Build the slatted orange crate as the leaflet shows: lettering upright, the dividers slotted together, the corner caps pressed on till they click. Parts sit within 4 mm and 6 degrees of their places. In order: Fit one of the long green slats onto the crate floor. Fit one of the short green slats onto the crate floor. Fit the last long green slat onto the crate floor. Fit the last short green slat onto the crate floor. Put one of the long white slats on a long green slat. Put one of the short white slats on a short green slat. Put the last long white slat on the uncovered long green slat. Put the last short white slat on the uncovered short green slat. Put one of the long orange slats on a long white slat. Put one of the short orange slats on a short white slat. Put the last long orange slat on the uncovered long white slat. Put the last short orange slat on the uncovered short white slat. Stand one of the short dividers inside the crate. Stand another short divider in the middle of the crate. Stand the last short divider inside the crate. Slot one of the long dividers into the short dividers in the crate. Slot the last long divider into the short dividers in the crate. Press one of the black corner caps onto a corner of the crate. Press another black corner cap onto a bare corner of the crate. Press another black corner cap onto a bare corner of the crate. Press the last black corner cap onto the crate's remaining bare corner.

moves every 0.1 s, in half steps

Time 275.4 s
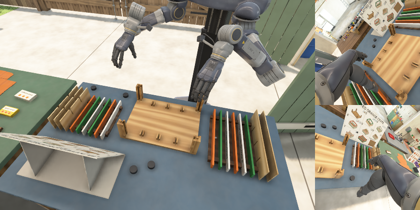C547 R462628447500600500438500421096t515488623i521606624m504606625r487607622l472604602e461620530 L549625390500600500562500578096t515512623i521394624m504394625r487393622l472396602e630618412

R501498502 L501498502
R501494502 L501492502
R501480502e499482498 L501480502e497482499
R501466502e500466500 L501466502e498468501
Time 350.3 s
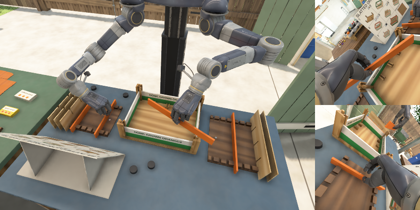C547 R434672397507600499597493476014t515532624i523562625m506561625r490540566l478539559e412632476 L523643364493600497564506577003t515462625i524444625m505445625r490457556l478458551e617593418

L445500495501462502500
L444498493500462500500
L444496493500462500500
L445498495501464502500
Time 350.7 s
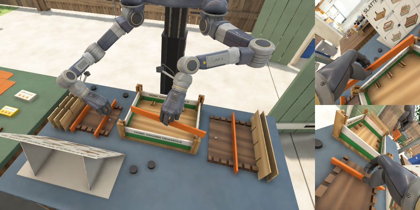C547 R434672397507600499597493476014t515532624i523562625m506561625r490540566l478539559e412632475 L510643362494600496540506591003t515462625i524444625m505445625r490457556l478458551e603591409

L450502495501466502500
L462512497500472500500
L477522499498482501500e457508487
L491516500e484504495
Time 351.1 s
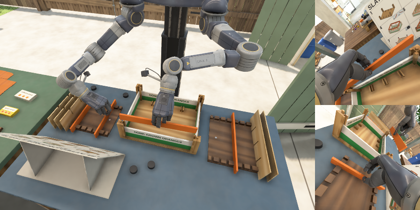C547 R433672397507600499597493476014t515532624i523562625m506561625r490540566l478539559e412632476 L502646361494600495523506597003t515462625i524444625m505445625r490457556l478458551e591592404

L499504503
L502500504500500500500
hold
hold
Lt501480492
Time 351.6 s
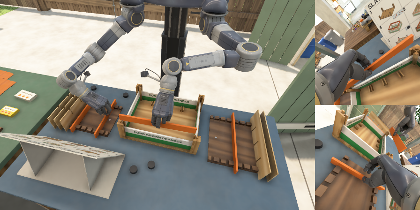C547 R434672397507600499597493476014t515532624i523562625m506561625r490540566l478539559e412632476 L502647361494600495523506597003t515462625i524444625m505445625r490457556l478458551e590592404

L503498501
hold
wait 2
L503502501502504499500
L503504501505510497500
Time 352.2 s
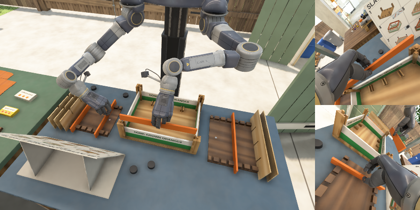C547 R434672397507600499597493476014t515532624i523562625m506561625r490540566l478539559e412632476 L503647361495600496526505597003t515462625i524444625m505445625r490457556l478458551e590592404

L503508501506510499500
L501514502504508500500
L502520504502504499500
L504522503t500481493
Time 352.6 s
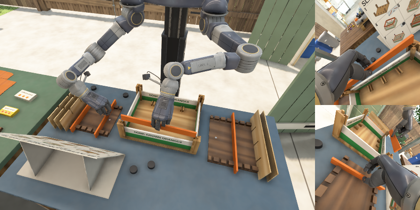C547 R434672397507600499597493476014t515532624i523562625m506561625r490540566l478539559e412632476 L503651361496600499530502595003t515462625i524444625m505445625r490457556l478458551e591594404

L503518501
L503516501499500498500
L501516502499500494500
L499516503498500492500e484496495
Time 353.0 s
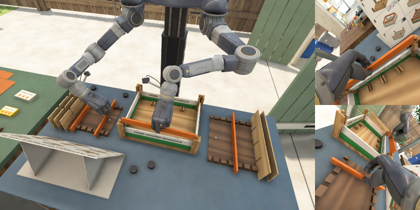C547 R434672397507600499597493476014t515532624i523562625m506561625r490540566l478539559e412632476 L503655361499600499530501595003t515462625i524444625m505445625r490457556l478458551e590596404

L499510503
hold
hold
hold
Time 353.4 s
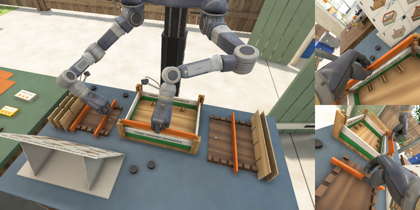C547 R434672397507600499597493476014t515532624i523562625m506561625r490540566l478539559e412632476 L503656361500600498530502595003t515462625i524444625m505445625r490457556l478458551e589595404

R503510501499500503500 L502514504
R504522500 L501530502503500501500
R503526501 L501530502
R501524502 L502522504t500485495i499506498m500508496
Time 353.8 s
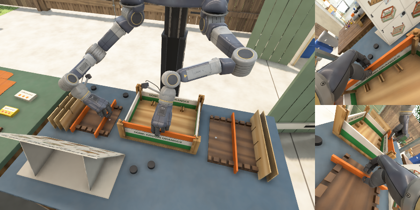C547 R434677397506600498597494476014t515532624i523562625m506561625r490540566l478539559e413633476 L503661361500600500530500595003t515462625i524444625m505445625r490457556l478458551e588599404

R502522504 L502510504t500495498i500502499m500503498
R504520503t500504500i500496500m500497500 Lt500501500i500499500m500499500
R503512501t500505500m500496500 Lt500502500i500498500m500498500
Rt500505500i500495500 L501498502t500503500i500497500m500497500
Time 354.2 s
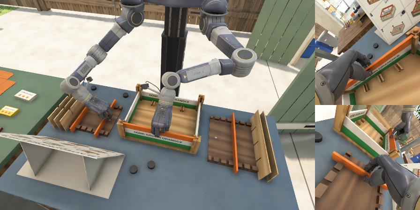C547 R434681397506600498597494476008t515536624i523558625m506559625r490540566l478539559e414635476 L503662361500600500530501595007t515464625i524442625m505443625r490457556l478458551e588599404

R501500502t500505500i500495500m500496500 Lt500504500i500496500m500496500
Rt500501500i500495500m500496500 L501492502t500505500i500494500m500495500r500502503l500502504
Ri500500499 L501462502i500497500r500503504l500501503e501476497
Rt501508497i499497498 L507434501500502500500t500501500i500501500m501499500r500502507l501502506e508462498
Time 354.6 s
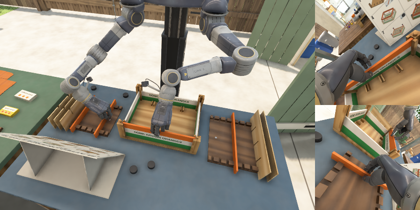C547 R434681397506600498597494476006t515535625i524556625m506556625r490540566l478539559e414635476 L503657361500600499531501595017t515469625i524437625m505438625r490459559l478460554e588597404

Rt502517494i499494497m500496497r500500497l501500498 L530436505502514499500l501501503e536466508
R501496502t503523491i498490497m500493496 L554454508502526499500i500502500r500501503l500500502e569480522
R503482501t502520492m500492495r500500497l501501497 L571478510500534500500r500500502l500500502e584494535
R504466503r500500497 L578498511499536503500r500500502e586506543
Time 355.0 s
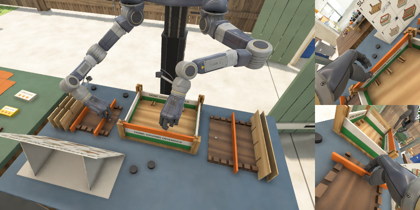C547 R434678397506600498597494476003t515538624i524556626m507556625r490540563l479540556e414634476 L515649362500600500549500587015t515468625i524439625m506439625r490460564l478460557e601592408

R502448504i498490496l500500498 L578506511501536502500e582510547
R501434502r500500497l500500498 L575506510500538500500r500500502l501500502e571512548
R503418501 L575504510500538500500e566512551
R507406501r500501497l500501498 L578506511500538500500e556514550
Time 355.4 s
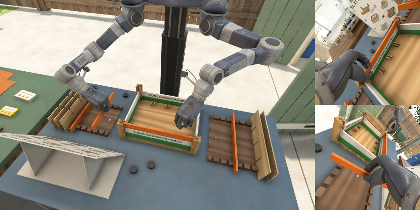C547 R434663397506600498597494476003t515538624i524556625m507557625r490540560l479540554e411630475 L532650364499600500571501570015t515468625i524439625m506439625r490460566l479461559e618594419

R513398500 L577506509500538500500
R526402498e487456475 L577506509500538500500
R554426494r500501498l500501498 L576506511500540500500
R580452493 L576506511500540500500
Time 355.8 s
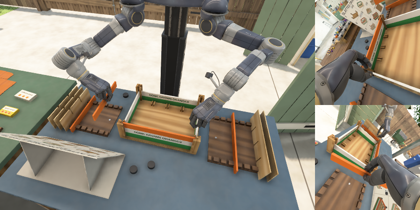C547 R443645395506600498597494476003t515538624i524556625m507557625r490541557l478541552e408623471 L549652366499600500589501546015t515468625i524439625m506439625r490460566l479461559e628600430

R596478494 L575506510498538501500
R602494491498500501500t503519493m498491496r499501499e521506471 L575506510498538501500
R604500492e523506467 L575506510500540500500
R604498492497500499500e527504465 L575506510500540500500
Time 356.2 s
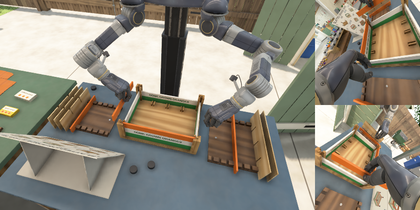C547 R463643393505600498597495476003t515538624i524556625m506556625r490542556l478542551e413624464 L563653367498600500597502523015t515468625i524439625m506439625r490460566l479461559e631606436

R604500492e532504463 L574504511500538500500
R604498492497500499500e535500459 L574506511499538498500
R604498492e537496455 L575506510499538498500
R603498493497500499500e540494456 L575508510500536500500
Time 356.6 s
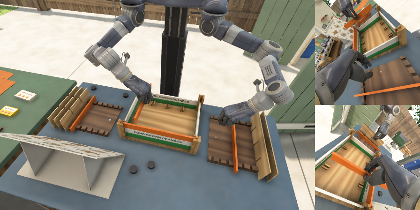C547 R486643390505600497597495476003t515538624i524556625m505556625r490542556l478542551e420624455 L580655369497600500600503494015t515468625i524439625m506439625r490460566l479461559e631606436

R603500493e545492456 L567520507500530500500
R603500493497500499500 L558534503500524500500
R603498493 L546548501501514502500
R602498491497500499500 L533554498
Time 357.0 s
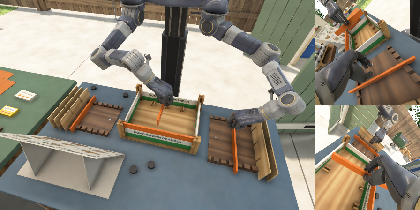C547 R512643387505600495597494476003t515538624i524556625m505556625r490542556l478542551e431622445 L594664369495600501597505476015t515468625i524439625m506439625r490460566l479461559e629608434

R602498491e562480455 L524554498501500502500e486516487
R603498493497500499500e566478458 L520546499501500502500
R603498493e571478462 L511526499
R601498494497500499500
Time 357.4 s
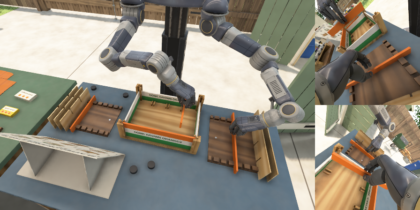C547 R536643385504600494597494477003t515538624i524556625m505556625r490542556l478542551e445617435 L598672368494600502597506476015t515468625i524439625m506439625r490460566l479461559e627611432

R598498493
R590500495497500499500
R562512497
R531522499
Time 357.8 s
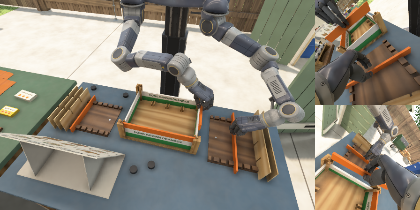C547 R553645383504600493597494477003t515538624i524556625m505556625r490542556l478542551e461614431 L598672368494600502597506476015t515468625i524439625m506439625r490460566l479461559e627611432

R510516502
hold
hold
hold
hold
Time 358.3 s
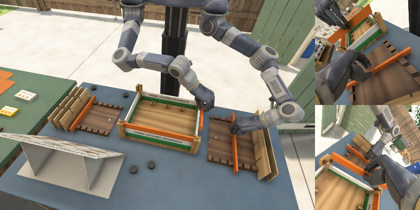C547 R554646383505600493597494477003t515538624i524556625m505556625r490542556l478542551e462615431 L598672368495600502597506476015t515468625i524439625m506439625r490460566l479461559e627611432

Rt502519493r500501500
R496498502
L495496503
hold
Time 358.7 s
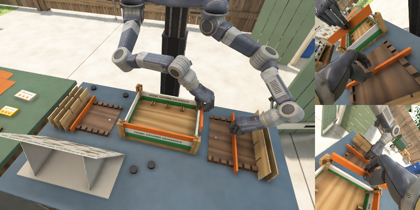C547 R553646383505600493597494477003t514538624i524556625m505556625r490543556l478542551e462615431 L598672368495600502597506476015t515468625i524439625m506439625r490460566l479461559e627611432

R497498504
L499498503
hold
R497502504501500502500
R495508503505502502500
R495516503504504500500
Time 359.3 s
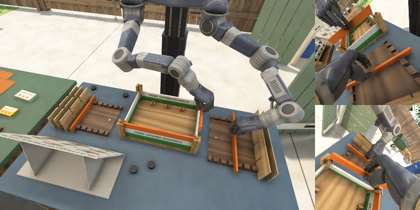C547 R553647383504600495597495476003t514538624i524556625m505556625r490543556l478542551e462615431 L598672368495600502597506476015t515468625i524439625m506439625r490460566l479461559e627611432

R497520504
R499520503
R499518503
R500516504503500501500
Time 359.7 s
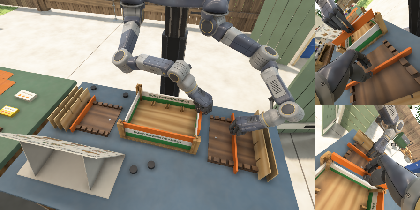C547 R553652383504600495597495475003t514538624i524556625m505556625r490543556l478542551e462618432 L598672368495600502597506476015t515468625i524439625m506439625r490460566l479461559e627611432

R497512504504500500500e502500499
R497512504505500497500e502500499
R497512499507500496500
R498510501508500498500
